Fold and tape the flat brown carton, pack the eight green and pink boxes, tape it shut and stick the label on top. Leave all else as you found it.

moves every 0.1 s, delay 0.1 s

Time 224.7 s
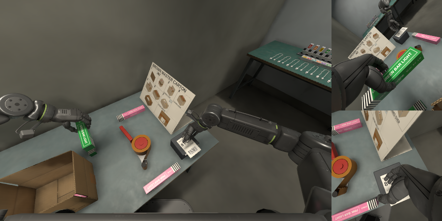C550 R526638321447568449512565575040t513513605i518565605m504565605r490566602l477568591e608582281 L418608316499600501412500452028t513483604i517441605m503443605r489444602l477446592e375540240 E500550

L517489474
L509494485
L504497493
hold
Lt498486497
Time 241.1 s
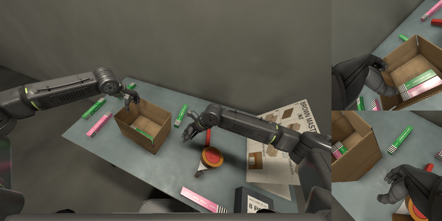C550 R526637320447568449512565575040t513513605i518565605m504565605r490566602l477568591e608582281 L461611350495599484460483410056t513495605i518426605m504426606r490426602l478426592e396555288 E500550

L444510510506468497500e481504476
L445510510506468497500e485502480
L445510510506468497500
L445510510506468497500
L445510510507468497500
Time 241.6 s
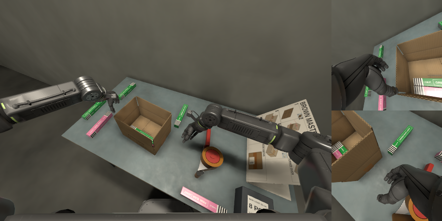C550 R526637320447568449512565575040t513513605i518565605m504565605r490566602l477568591e608582281 L436616355506600493507492401056t513495605i518426605m504426606r490426602l478426592e387557277 E500550

L445510510507468497500
L445510509506468497500
L446511509506468497500
L449512509506468497500e501504501
L454518508506468497500
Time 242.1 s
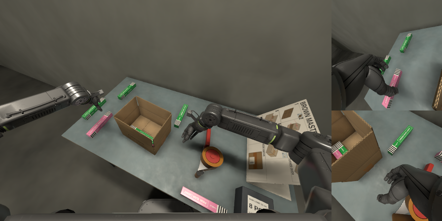C550 R526637321447568449512565575040t513513605i518565605m504565605r490566602l477568591e608582281 L412620360512599507553499415056t513495605i518426605m504426606r490426602l478426592e384559272 E500550

L461525507506470498500
L470538505505476498500
L479550504504483499500
L489557502502488499500
L496558500502491500500
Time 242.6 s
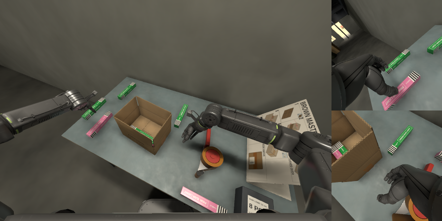C550 R526637320447568449512565575040t513513605i518565605m504565605r490566602l477568591e608582281 L395634364511598519583502444056t513495605i518426605m504426606r490426602l478426592e387565274 E500550

L500549498501493500500
L502536498501495500500e515517512
L502520498
hold
hold
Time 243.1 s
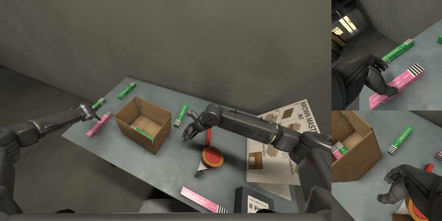C550 R526637320447568449512565575040t513513605i518565605m504565605r490566602l477568591e608582281 L394653364510597522588502453056t513495605i518426605m504426606r490426602l478426592e393574279 E500550

hold
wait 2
L501499500
L502498500
hold
hold
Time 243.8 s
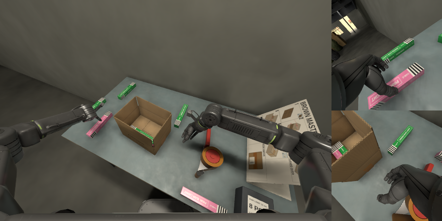C550 R526637320447568449512565575040t513513605i518565605m504565605r490566602l477568591e608582281 L394654364509597522588502453056t513495605i518426605m504426606r490426602l478426592e393574279 E500550

hold
L501508499
L501517498
L501525498
L501528498
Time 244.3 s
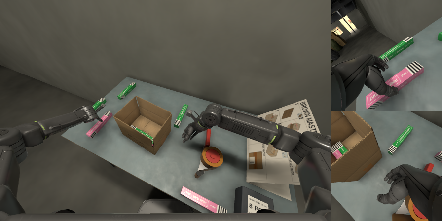C550 R526637320447568449512565575040t513513605i518565605m504565605r490566602l477568591e608582281 L394657364510597522588502453056t513495605i518426605m504426606r490426602l478426592e394575280 E500550

L500527499
L501522499
L500513499
hold
hold
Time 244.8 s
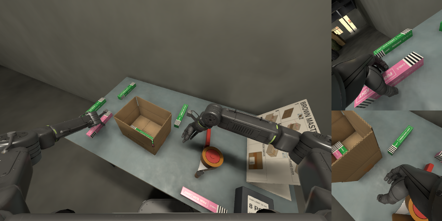C550 R526637320447568449512565575040t513513605i518565605m504565605r490566602l477568591e608582281 L394667364510597522588502453056t513495605i518426605m504426606r490426602l478426592e399582282 E500550

L501499499t500497500i500503500m500503500r500503500l499501500
Lt500495500i500505500m500505500r500505500l499503500
Li500505500m500505500r500505500l499503500
Lt500496500i500505500m500505500r500505500l500500499
Lt500496500i500505500m500506500r500505500l500498498
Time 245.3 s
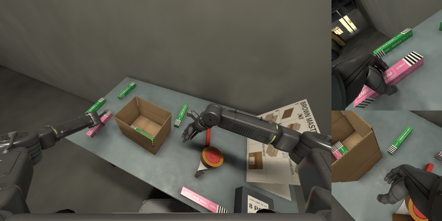C550 R526637320447568449512565575040t513513605i518565605m504565605r490566602l477568591e608582281 L394667364509597522588502453047t513491605i518431605m504431606r490431602l477432593e400582282 E500550

Lt500496500i500505500m500506500r500505500l499497498
Lt500496500i500505500m500506500r500505500l499493498
Lt500496500i500505500m500506500r500505500
Lt499496500i500505500m500506500r500505500
Lt499496500i500505500m500506500r500505500
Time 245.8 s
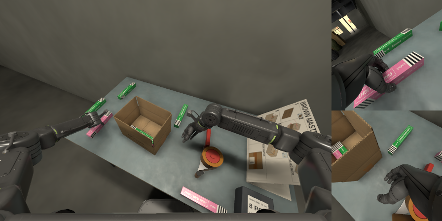C550 R526637320447568449512565575040t513513605i518565605m504565605r490566602l477568591e608582281 L394667364509597522588502453033t513485605i517439605m504440606r490439602l477429593e400582282 E500550

Lt499500500i500505500r500505500
Lt500496500i500502500m500502499r500506500
Lt501490498i500503499m500502498
Lt501484496i500505498m500503498
hold
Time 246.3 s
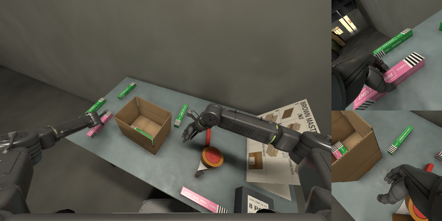C550 R526637320447568449512565575040t513513605i518565605m504565605r490566602l477568591e608582281 L394667364509597522588502453029t513484605i518442605m504443605r490445602l477428593e400582282 E500550

Lt500485497i500507498m500505499
Lr500503499
hold
Lt500486497
hold
L500497499
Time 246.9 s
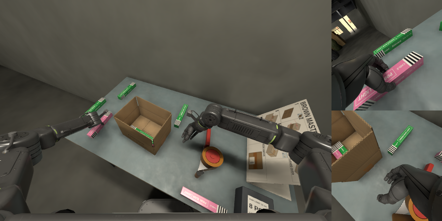C550 R526637320447568449512565575040t513513605i518565605m504565605r490566602l477568591e608582281 L394667364509597522588502453028t513483604i518442605m504443606r489445602l477427592e400582282 E500550

L500489499
L500476499
L501455499500501500500e481474493
L500435499500502500500e475464489
L500419499500504500500e473459486
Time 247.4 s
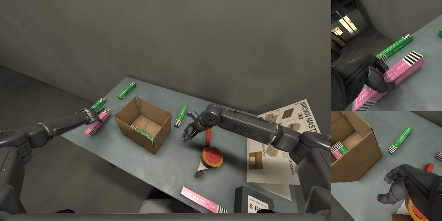C550 R526637320447568449512565575040t513513605i518565605m504565605r490566602l477568591e608582281 L394657364509597522588502453028t514483604i518442605m504443606r489445602l477427592e396578280 E500550

L501414498499506499500
L502417498499507499500
L505425498499508499500t499486497
L514438497498512500500
L524450496497518500500
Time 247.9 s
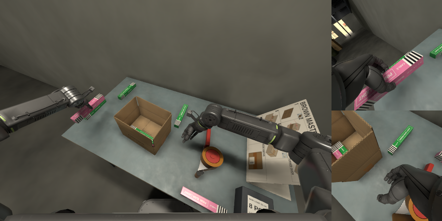C550 R526637320447568449512565575040t513513605i518565605m504565605r490566602l477568591e608582281 L395623364512597520583501444028t513483604i518442605m504443606r489445602l477427592e385562273 E500550

L535465494497524499500
L543477493496529499500e497488497
L551488492496532498500
L556494491496534498500
L558498491496534498500
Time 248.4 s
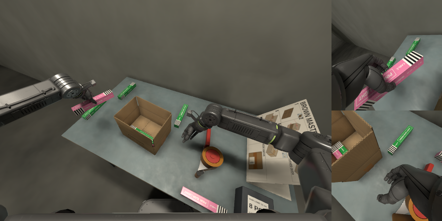C550 R526637321447568449512565575040t513513605i518565605m504565605r490566602l477568591e608582281 L412611361519598509556497417028t513483604i518442605m504443606r489445602l477426592e383556270 E500550

L559499490496535498500
L560499490496534498500
L560499490496534499500t498486497
L560499491496534499500
L560499491495534498500e519500527
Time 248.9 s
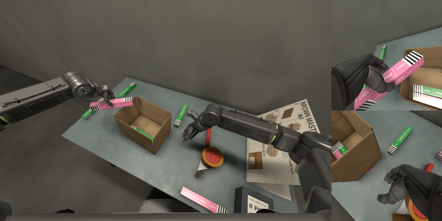C550 R526637320447568449512565575040t513513605i518565605m504565605r490566602l477568591e608582281 L438611357520598492507491401028t513483604i518442605m503443606r489445602l477426592e386557275 E500550

L560499490495534498500e522500529
L560498490496534498500e524501529
L559498490496533498500e527502530
L555498491496531498500
L545499492497525499500
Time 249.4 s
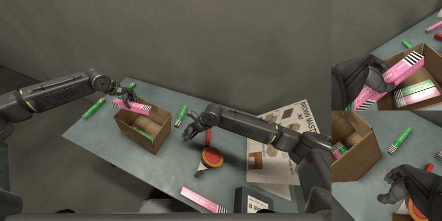C550 R526638320447568449512565575040t513513605i518565605m504565605r490566602l477568591e608582281 L464611353514596476458484411028t513483604i518442605m503443606r489445602l477426592e395557286 E500550

L534499494498518499500
L519499496499510499500
hold
hold
hold
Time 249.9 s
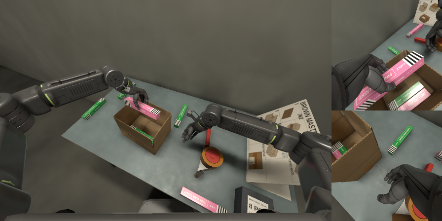C550 R526637320447568449512565575040t513513605i518565605m504565605r490566602l477568591e608582280 L474610351510595471440483422028t513483604i518442605m503443606r489445602l477426592e402558293 E500550

hold
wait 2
Lr501504498
L499500498
hold
Lr500502499
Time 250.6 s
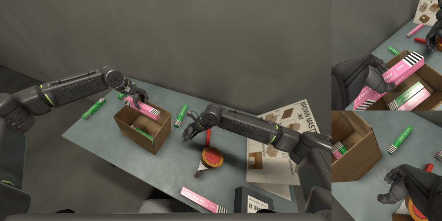C550 R526637320447568449512565575040t513513605i518565605m504565605r490566602l477568591e608582281 L474610351510595471440483422028t513483604i518442605m503443606r490445602l477426592e402558293 E500550

L500499499
hold
hold
L501509500499500501500
L501521502
L502538502497500502500
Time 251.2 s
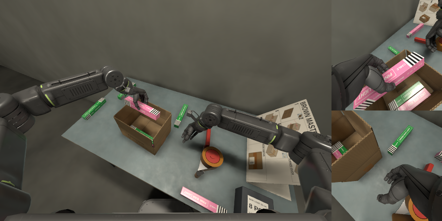C550 R526637320447568449512565575040t513513605i518565605m504565605r490566602l477568591e608582281 L474611351510595471440482422028t512483604i518442605m503443606r490444602l477426592e402559293 E500550

L502552502496500503500
L502561502496500503500
L502565502497500503500e522529507
L501565500498500502500e522528506
L500562499
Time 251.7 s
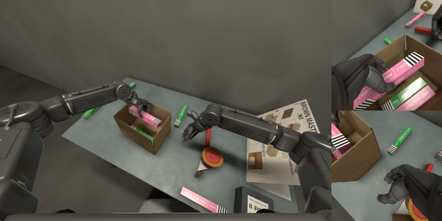C550 R526637320447568449512565575040t513513605i518565605m504565605r490566602l477568591e608582281 L475633352506594466440476423028t512483604i518442605m503443606r490444602l477426592e409569296 E500550

L500553499t501486497
L500544498
L500536498
L499531498
L497522495
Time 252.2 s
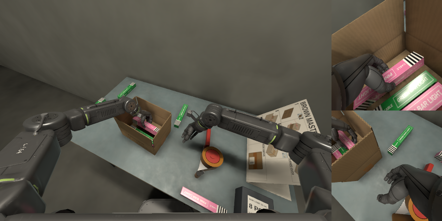C550 R526637320447568449512565575040t513513605i518565605m504565605r490566602l477568591e608582281 L475656352505593464440474424028t513483604i518442605m503443606r490444602l477426592e417580296 E500550

L495514491
L494506489
L495502491t500489498i500505499m500503499r500502500
L496500494t500496500i500502500m500501500r500501500l500499500
Lt500501500i500499500m500499500r500499500
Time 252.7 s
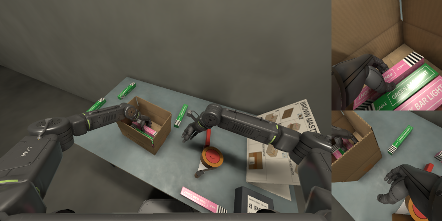C550 R526637320447568449512565575040t513513605i518565605m504565605r490566602l477568591e608582281 L473663350505594465441475424028t513483604i518442605m503443606r490444602l477426592e416583294 E500550

Lt500501500i500499500m500499500r500499500
Lt500502500i500498500m500498500r500498500l500498499
Lt500502500i500498500m500498500r500497500l500497499
Lt500505500i500495500m500494500r500493500l500495498
Lt500502500m500493500r500492500l500497499
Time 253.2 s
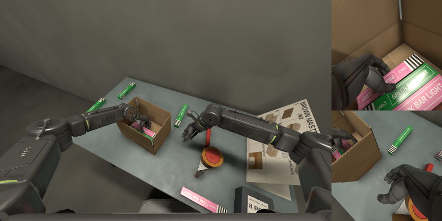C550 R526637320447568449512565575040t513513605i518565605m504565605r490566602l477568591e608582281 L473663349505593465441475424034t513486605i518439605m503440606r490442602l477424591e415583294 E500550

Li500496500m500495499
Lt500499500l500501500
Ll500502501
Ll500503501
Ll500503501
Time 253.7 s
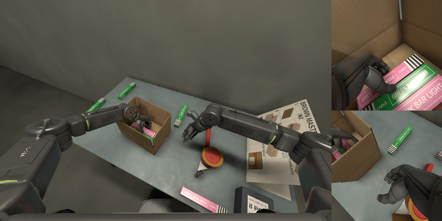C550 R526637320447568449512565575040t513513605i518565605m504565605r490566602l477568591e608582281 L473663349505593465441475424041t513488605i518434605m503434605r490434602l477423591e415583294 E500550

hold
Ll500503500
Ll500505500
R501500500t500497500i500503500m500503500r500503500l500502500 L500498499t500503500i500497500m500497500r500497500l500501500
R509501503502500499500t500492500i500508500m500508500r500508500l500507500 L500490499t500507500i500492500m500492500r500492500l500497500
R519503508505501497500l500507500 L500481499i500493500m500493500
R533505515508502495500 L500469499e490482503
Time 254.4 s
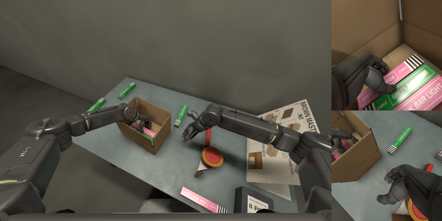C550 R526637321447568449512565575043t513512605i518567605m503567605r490567602l477570591e609582280 L473663349505593465441475424044t513489605i518432605m503432605r490432602l477428592e415583294 E500550

R544507521511503493500 L500459499l500499500e488476504
R552509525512503492500 L500450499
R556510527513503492500 L500444499
R557511527513503492500 L500440499501500499500
R557511527514504491500 L500439499502500498500
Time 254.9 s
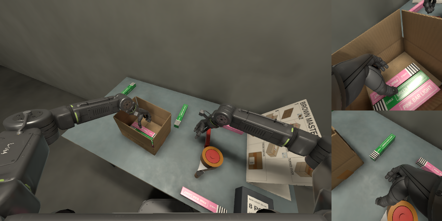C550 R546641331453580463520551584056t513505605i518573605m503573605r490574602l477576591e615579275 L473645349505594465441475423056t513495605i518427605m503426605r489426602l477425592e409573295 E500550

R557511527514504491500 L500441499504500497500
R557510527514504491500 L500445499504500497500e487476496
R557510527514503491500 L500456498503500497500
R557511527514503491500e504497495 L499467499502500498500
R557511528514504491500 L499481499
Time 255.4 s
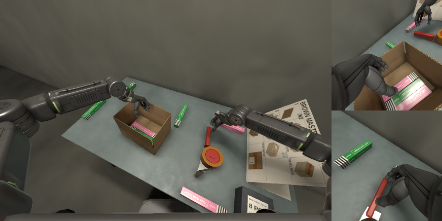C550 R571647344463591483530529591056t513505605i518573605m503573605r490574602l477576591e619576269 L473620349509595470440481422056t513495605i518427605m503426605r489426602l477425592e402562293 E500550

R557511528514504491500
R555511526514504492500
R552510525513503492500
R542508520511503493500
R531506515508502495500
